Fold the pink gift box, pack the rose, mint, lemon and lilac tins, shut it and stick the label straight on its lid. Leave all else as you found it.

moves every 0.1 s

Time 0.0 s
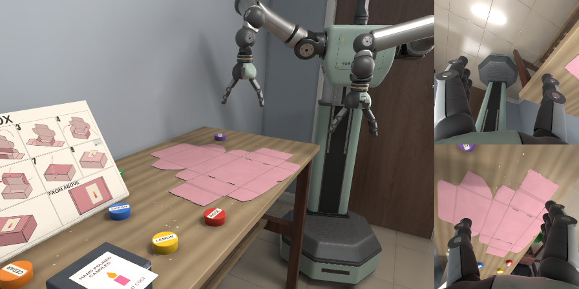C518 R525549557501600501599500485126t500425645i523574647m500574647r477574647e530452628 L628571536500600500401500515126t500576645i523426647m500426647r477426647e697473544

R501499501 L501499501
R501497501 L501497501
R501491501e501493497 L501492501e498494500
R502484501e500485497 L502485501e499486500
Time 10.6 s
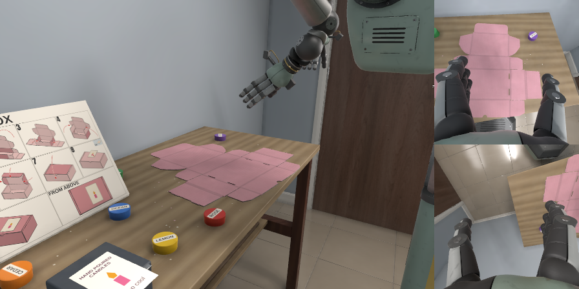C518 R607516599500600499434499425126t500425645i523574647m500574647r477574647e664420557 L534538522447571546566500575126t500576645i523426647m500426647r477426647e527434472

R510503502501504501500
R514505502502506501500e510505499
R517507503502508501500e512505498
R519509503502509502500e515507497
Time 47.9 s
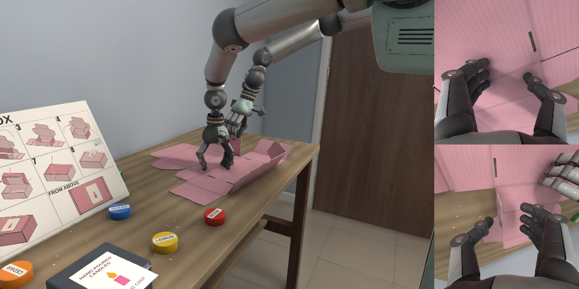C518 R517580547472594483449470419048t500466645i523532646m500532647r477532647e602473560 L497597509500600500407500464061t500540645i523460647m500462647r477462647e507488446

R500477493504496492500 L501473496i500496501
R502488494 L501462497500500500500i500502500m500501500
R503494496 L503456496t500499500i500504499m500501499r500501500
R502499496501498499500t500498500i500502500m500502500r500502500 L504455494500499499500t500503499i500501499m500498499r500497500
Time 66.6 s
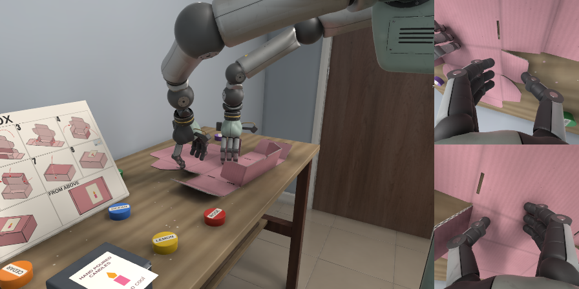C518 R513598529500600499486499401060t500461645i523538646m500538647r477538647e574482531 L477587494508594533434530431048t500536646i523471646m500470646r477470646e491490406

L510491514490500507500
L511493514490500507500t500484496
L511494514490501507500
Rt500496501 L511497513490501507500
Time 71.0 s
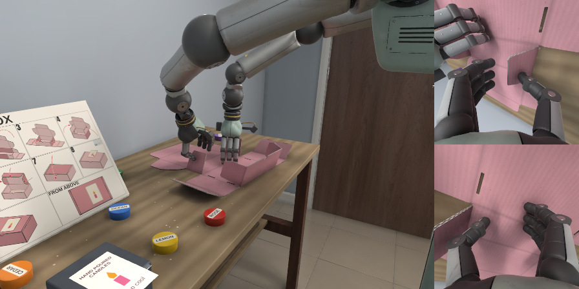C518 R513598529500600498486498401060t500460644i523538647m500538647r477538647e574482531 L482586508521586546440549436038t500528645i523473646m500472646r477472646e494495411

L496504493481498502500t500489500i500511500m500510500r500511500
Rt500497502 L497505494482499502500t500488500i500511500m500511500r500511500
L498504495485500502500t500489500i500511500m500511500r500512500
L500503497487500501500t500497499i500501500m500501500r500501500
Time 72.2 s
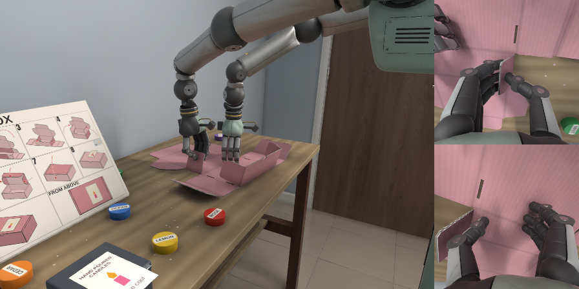C518 R514596528501600498483498401062t500458646i523547648m500538647r477536647e575480533 L480588504513599500439509421000t500504640i523489645m500489645r477490645e507487447

R513493477501514500500t500507499i500496499m500497499r500498500 L501504492495501504500t500495498m500506498r500506498
R514496475501516500500t500500499i500502499m500500499r500502500 L502505492495501503500t500493497i500510496m500507497r500507497e516504518
R514499474501517500500t500502499i500498499m500501500 L502505493496500502500t500485492i500514494m500512495r500512495e514504514
R514500475501516500500i500497500 Lt500483490i500515493m500513494r500513494e509505508
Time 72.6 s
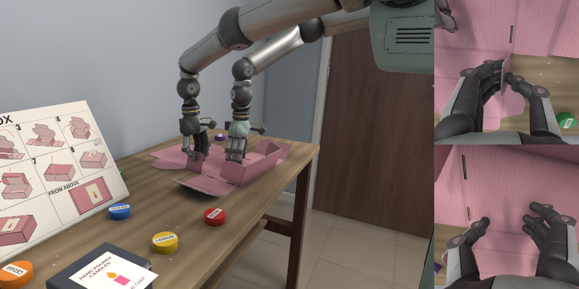C518 R520594518501600500461500408059t500460645i523547647m500537646r477537647e578480537 L480588503509599494438501422000t500505640i523490645m500490645r477490645e512486452

R511504480500512500500i500495500 Lt500482490i500516493
R507508487500507500500 Lr500513494
R503511494500504500500i500495500
R501512498i500495500 Lm500513494
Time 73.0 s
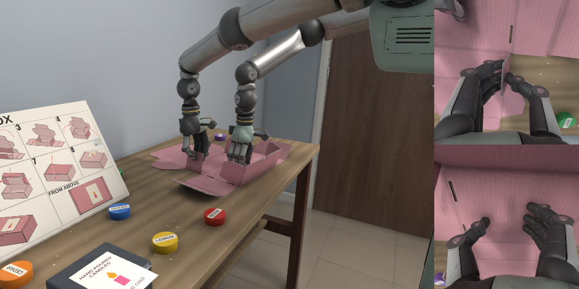C518 R523597511500600500449500414059t500460645i523542647m500537647r477537647e579484537 L480588503508599494438501421000t500504640i523490645m500490645r477491645e512486452

R501509500t500502500i500499500m500499500r500499500
Rt500500501i500496500m500502500r500502500
hold
Ri500495500
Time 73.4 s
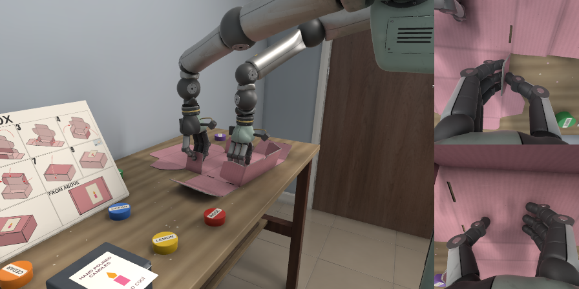C518 R523597511500600499449499414058t500460645i523541646m500537646r477537646e579484537 L480588503508600494438500421000t500504640i523490645m500490645r477491645e512486452

Rm500503501
R502511501i500494501r500503501
R502513501
R502515501i500493501m500504501r500504501
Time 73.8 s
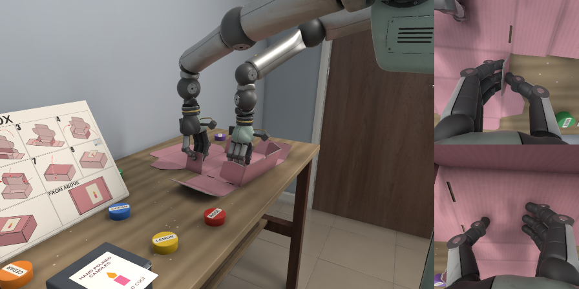C518 R523597511500600499449499414058t500460645i523540646m500536646r477536646e579484537 L480588503508600494438500421000t500504640i523490645m500490645r477491645e512486452

R502516502i500493501m500505501
Rt500501500i500493501r500505501 L503506496
R502517502i500492501m500506501
Rr500506501
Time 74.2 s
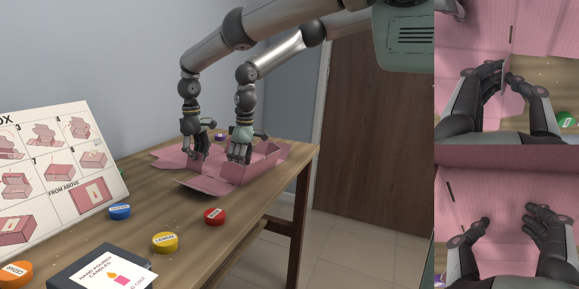C518 R523597511500600499449499414059t500460645i523540646m500536646r477536646e579484537 L480588503508600494438500421000t500504640i523490645m500490645r477491645e513487453

Ri500491501m500507501 Lt500483491m500514494r500514494
Rr500507501
Rm500508501
Ri500490501r500508501 L503507494
Rt500502501m500508502 L507508489500501500500
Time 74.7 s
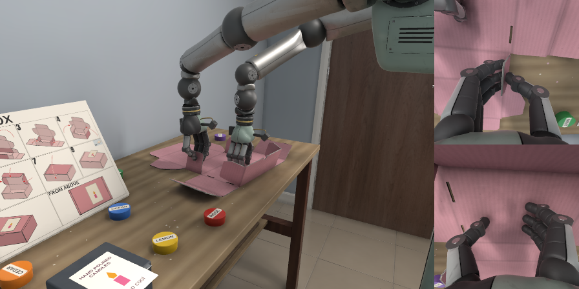C518 R523597511500600498449499414060t500459645i523540646m500537646r477536646e579484537 L480588503508600494438500421000t500505640i523490645m500490645r477491645e512487452

Rr500509502 L507502486502501503500
Rt500502501i500489501 L507500485504501505500t500481488i500514494m500512495r500512495
L510501486504501505500e477507458
R502516502i500488500m500508501 L513503487503500504500
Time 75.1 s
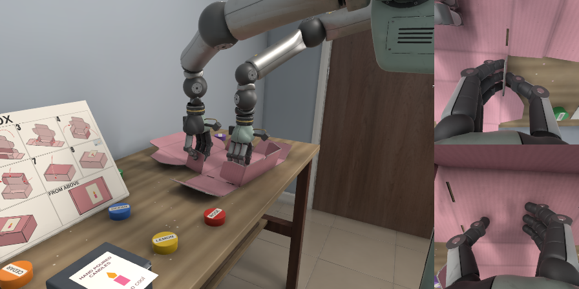C518 R523597511500600498449498414060t500459645i523540647m500537647r477537647e579484537 L482586500500600501437500422000t500505641i523490646m500490645r477491645e499487435

Rt500503500r500508501 L515505487503500504500
Rr500508501 L515507486503500504500
Rm500508501 L515509485503500504500
Rt500504501i500488500 L515511485502500503500
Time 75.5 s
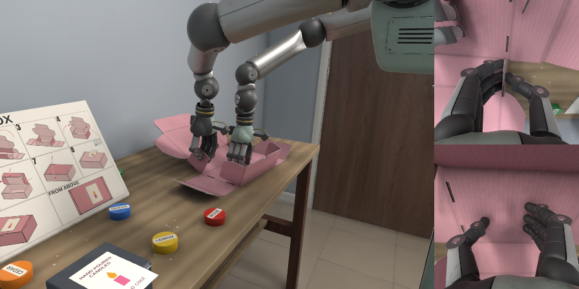C518 R523597511500600498449498414061t500459645i523539647m500538647r477538647e579484537 L486586497491599508437501422000t500504640i523489646m500490645r477491644e494488423

L515513485502500503500
L514514486502500504500
L513516486502500504500
Ri500488499r500508500 L512517487502500503500
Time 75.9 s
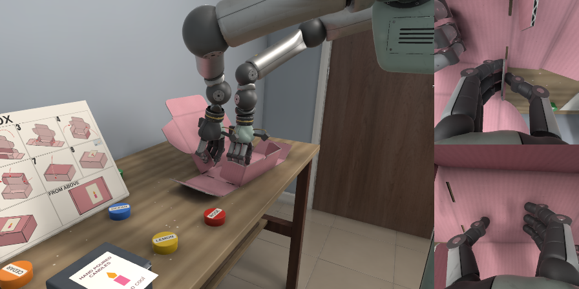C518 R523597511500600498449499414061t500460645i523539647m500539647r477538647e579484537 L491588493483598514438501422000t500504639i523488647m500489645r477491645e493491415

Ri500487499 L511518488502500503500
Rt500504500 L510519488502500504500
Rr500505500 L509519490502500504500
Ri500497500m500505501 L506516492
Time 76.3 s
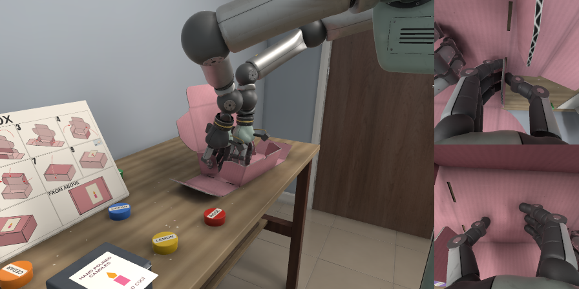C518 R523597511500600499449499414062t500461645i523530646m500540646r477541646e579485537 L495592490476595520438501422000t500503639i523488647m500489645r477491645e493494409

Ri500500501r500503501
Ri500501501m500504501
Ri500503501r500502501
Ri500505501m500503501
Ri500506501r500501501 L500509497
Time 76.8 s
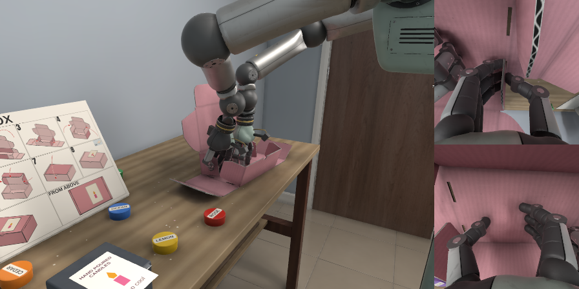C518 R523597511500600499449499414062t500461645i523530646m500540646r477541646e579485537 L495593489475595521437501422000t500503639i523488647m500489645r477491644e493495409

Ri500508501 L500510497
Ri500509501m500502501r500500501 L500511497
Ri500511501r500499501 L500510498
R501517500t500502501i500512501m500501502 L499510498
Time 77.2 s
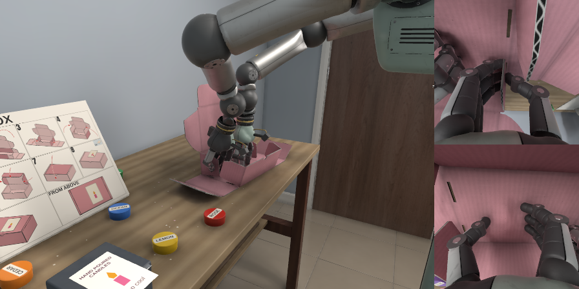C518 R523597511500600499449499414062t500461645i523532646m500540646r477541646e579485537 L495593489475595521437501422000t500503639i523487647m500489645r477491644e493495409

Ri500512501r500498501 L499510498499500499500
Ri500511501m500500502r500497501
Rt500502501i500509501
Rt500502500r500497501
hold
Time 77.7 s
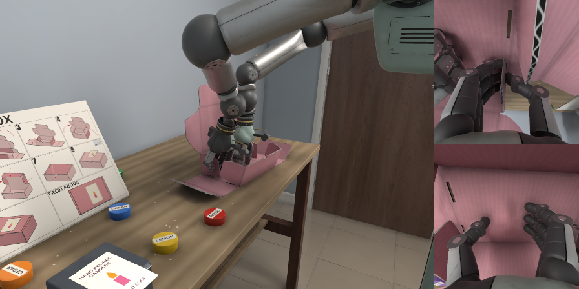C518 R523597511500600499449499414061t500460645i523539646m500539647r477540647e579485537 L495594489475594522437501422000t500503639i523487647m500489645r477491644e493495408

R499500501500500500500m500500501r500497501
R501493502501499499500t500503500 L498510498
R502485501501499499500i500501500m500499500r500498500
R505474499i500497500m500497499r500498499 L501508497
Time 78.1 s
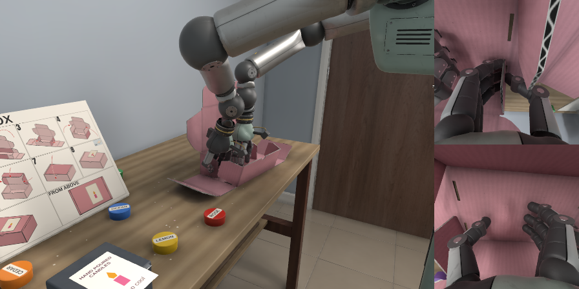C518 R523595512500600499449499414060t500462645i523545647m500539648r477537648e580483539 L495595490476595521437501422000t500503639i523487647m500489645r477491644e493496408

R508463499i500496500r500499499
R515458497500501503500i500496500 L502508497
R524459494500503506500t500498500i500496500m500501500r500502500e521476528 L502509497
R531470485e519482522 L501509497
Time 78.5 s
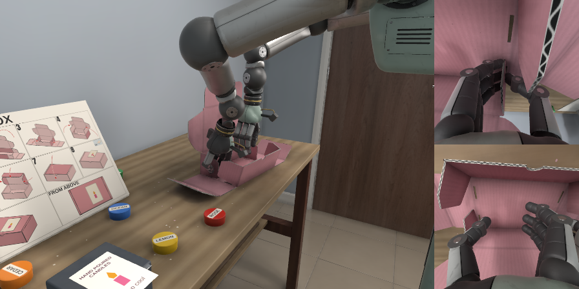C518 R529577510495600500447497415057t500462645i523540647m500537647r477536647e586473548 L495595490475595521437501422000t500503639i523487647m500489645r477491644e493496408

R534484474500500500500r500502500e507492508 L501510497
R535496466500499497500
R535503463500498495500
R531510466500498495500
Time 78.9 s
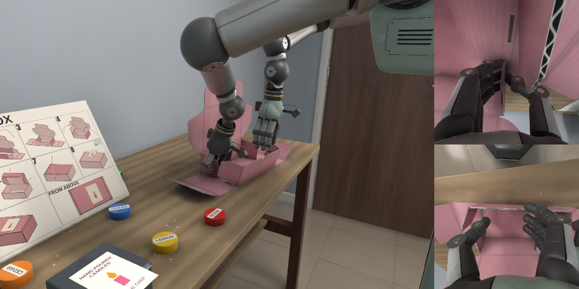C518 R544574497497600500448499414060t500461645i523539647m500538647r477538647e587472549 L495595490475594522437501422000t500503639i523487647m500489645r477491644e493496408

R525517474500499496500 L501511497
R514525486
R504531497
R494523505
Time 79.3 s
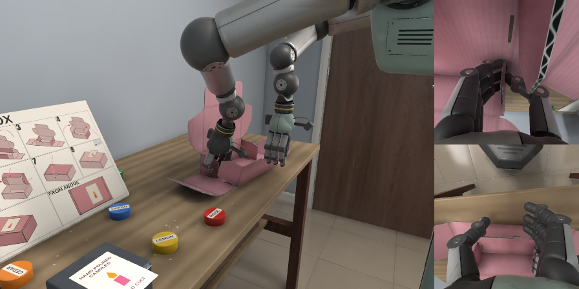C518 R551583490501600500449501414060t500461645i523539647m500538647r477538647e585480546 L495595490475594522437501422000t500503639i523487647m500489645r477491644e493496408

R488511510
R485504512 Lt500483491
R485501512e498495499
R490500508
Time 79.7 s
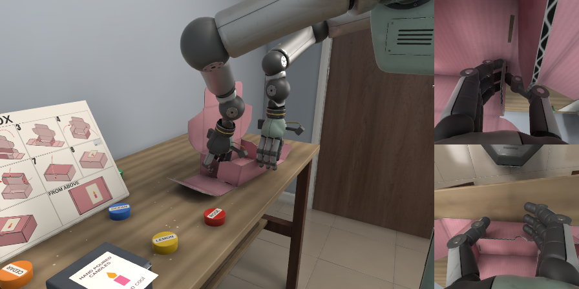C518 R545586494501600500449501414060t500461645i523539647m500538647r477538647e585480545 L495595490475595522437501422000t500503639i523487647m500489645r477491644e493496408

hold
hold
L501510496
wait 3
R499500501
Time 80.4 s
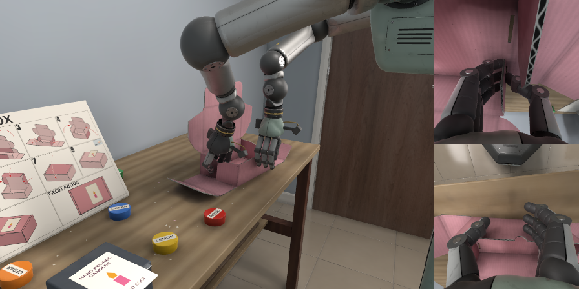C518 R544586495501600500449500414060t500460645i523539647m500538647r477538647e585480545 L495595490476595522437501422000t500503639i523487647m500489645r477491644e493496408

R499501501
hold
hold
hold
L502511496499500501500
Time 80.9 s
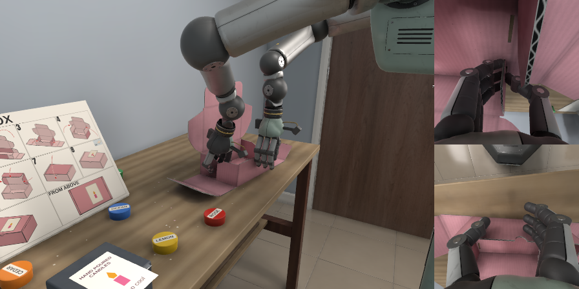C518 R544587495501600500449500414060t500460645i523539647m500538647r477538647e585480545 L495595490475594522437501422000t500503639i523487647m500489645r477491644e493496408

L502513496503500506500
L503514496506500509500
L503514495507500510500
L503514495507500511500
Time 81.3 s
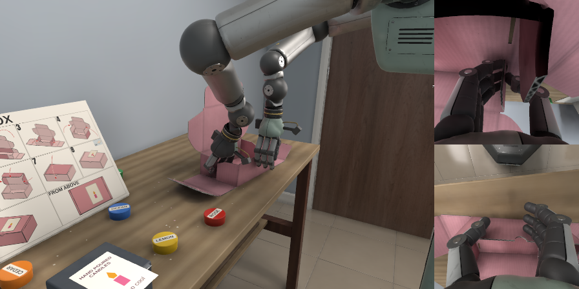C518 R544587495501600500449500414060t500460645i523539647m500538647r477538647e585480545 L495595490465588531437502422000t500503639i523488645m500489645r477491645e493497403

Rr500499499 L503515495508500512500
L503515495508500512500
L503515495507501513500
L503516494507501513500
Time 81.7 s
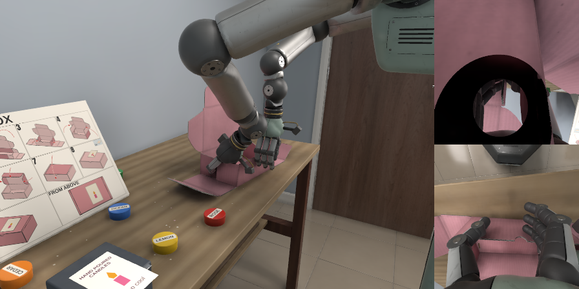C518 R544587495501600500449500414060t500460645i523539647m500538647r477537646e585480545 L496595490451576542437502422000t500505641i523490642m500491645r477492645e493498400

Rr500501500 L503517494508500513500
L502517494506500511500t500480487i500513498
L501517494503500508500
R499500501500500500500r500500501 L502518493
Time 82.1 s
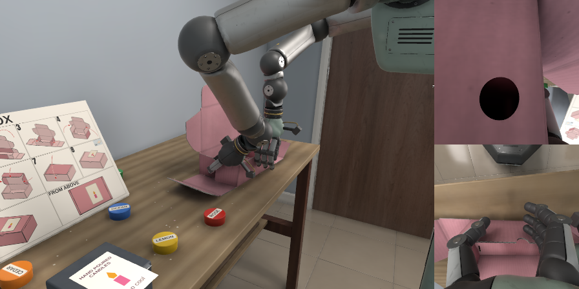C518 R544587495501600500449500414060t500460645i523539647m500538647r477539646e585480545 L495594488445569547440506420000t500506642i523490644m500491645r477492645e493496402

L503518496499503509500
R499500499 L499500499500500500500
R498499498
Rr500497500
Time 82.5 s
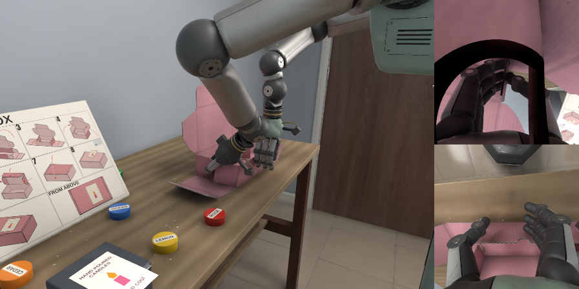C518 R543587495501600500449501414060t500460645i523539647m500538647r477538647e584480545 L494594486446572544443507418000t500506641i523491644m500491645r477492645e493498396

Rr500499500
Lt500479487i500514495m500512495
L504502501
L503505501504501504500
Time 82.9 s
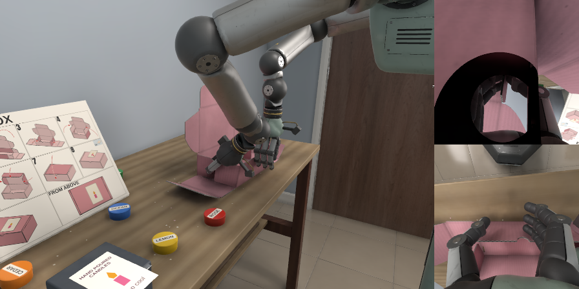C518 R544587495501600500449501414060t500460645i523539647m500538647r477538647e584480545 L494594487445570546441507419000t500506641i523490645m500491645r477492645e492496399

L501508501504500505500
L500510501
hold
L501510501503500505500
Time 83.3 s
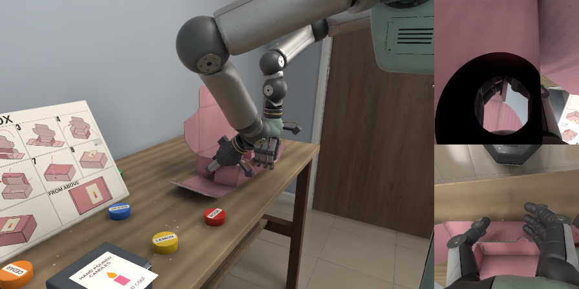C518 R544587495501600500449501414060t500460645i523539647m500538647r477538647e584480545 L494594487446570547442508419000t500506641i523491645m500491645r477492645e492496399

hold
hold
R501500500
L501511500502500507500
L501513501503500508500
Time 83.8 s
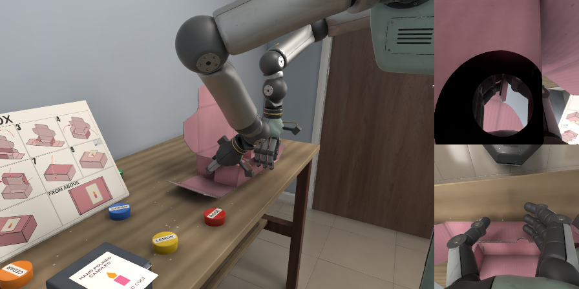C518 R544587495501600500449501414060t500460645i523539647m500538647r477538647e584480545 L494594487446570547441509420000t500506641i523491645m500491645r477492645e492496399

L500514501
hold
L501515499
hold
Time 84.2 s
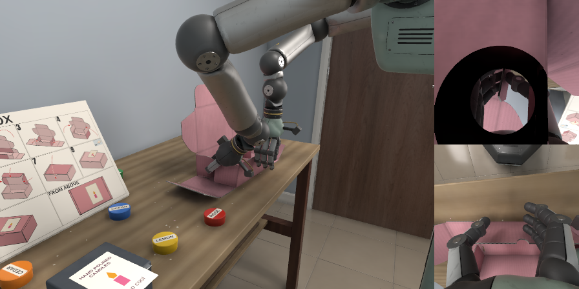C518 R544587495501600500449501414060t500460645i523539647m500538647r477538647e584480545 L494594488446569549442511420000t500506641i523490645m500491645r477492645e492496399

hold
R507496499498500502500t500498500i500501500m500502500r500502500
R514493499494499503500t500497500i500502500m500503500r500503500 L501516498
R515493507490499505500 L501517499
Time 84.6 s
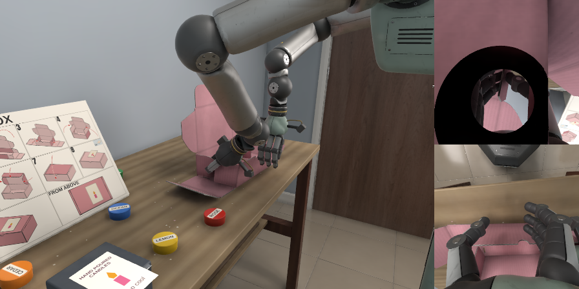C518 R547585494499600496450496414062t500460645i523539647m500539647r477539647e588480549 L494594488446569549442512420000t500505641i523490645m500491645r477492645e492496399

R512495515486499508500
R510495518484499509500
R510495519484499509500 L501517498
R509496518484498509500 L501517498
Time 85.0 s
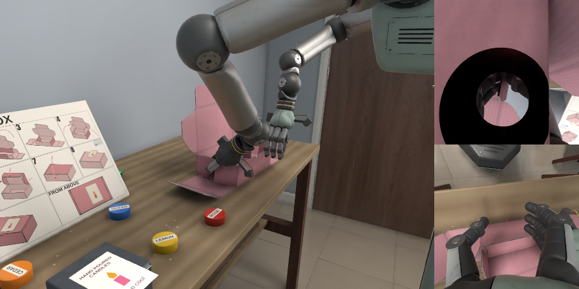C518 R551583501486596475453472417065t500458645i523540647m500540647r477541647e610480563 L494594488446569549441512420000t500505641i523490645m500491645r477492645e492496399

R509496518485498509500t500498500i500502500m500502500r500502500
R508498521485499509500t500496500i500503500m500504500r500503500
R506500526486499510500m500503500r500503500e544500510
R505502530486499512500
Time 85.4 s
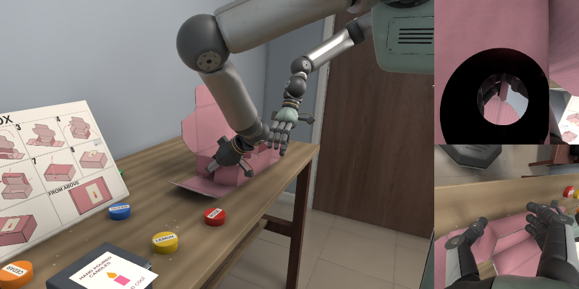C518 R554581511472583452462445426070t500455645i523543647m500543647r477543647e632482570 L494594488446569549441512420000t500505641i523490645m500491645r477492645e492496399

R502502531487499512500t500499500
R494503527490500509500
R483502522494500506500
R474502515
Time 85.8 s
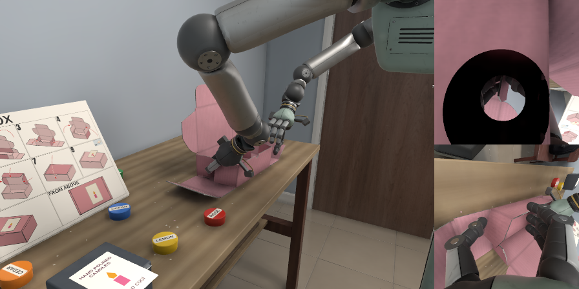C518 R550582522463572442470431434071t500455645i523543647m500543647r477543647e639484570 L494594488446569549441511420000t500505641i523490646m500491645r477492645e492496399

R468502509
R468501500
R472500491
R477499483
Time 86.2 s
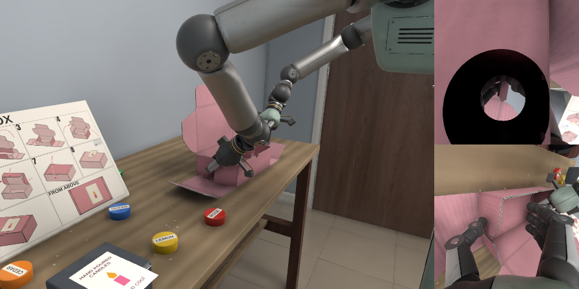C518 R539583522463572442470431434071t500455645i523543647m500543647r477543647e629486568 L494594488446569549441511420000t500505641i523490646m500491645r477492645e492496399

R482499483
R497500497e496499499
R512499515e510492505
R518492528504502499500 L501517498
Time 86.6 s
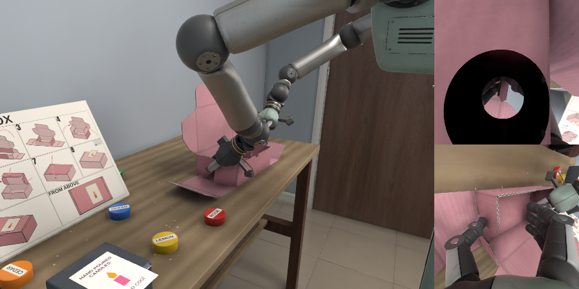C518 R538582522463573443469432433071t500455645i523543647m500543647r477543647e627486568 L494594488446569549442512420000t500505641i523490646m500491645r477492645e492496400

R517485534509504497500t500501500
R512480536513505495500r500499500
R508479535516506494500
R505480534519507492500
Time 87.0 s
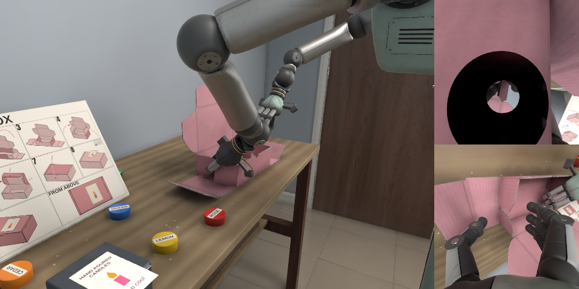C518 R543575536464584459461447425071t500455645i523543647m500543647r477543647e634476571 L494594488446569549441511420000t500505641i523490646m500491645r477492645e492496399

R504485532519508491500
R509498534508505497500
R517513535494502505500e524505503
R524523538487500509500
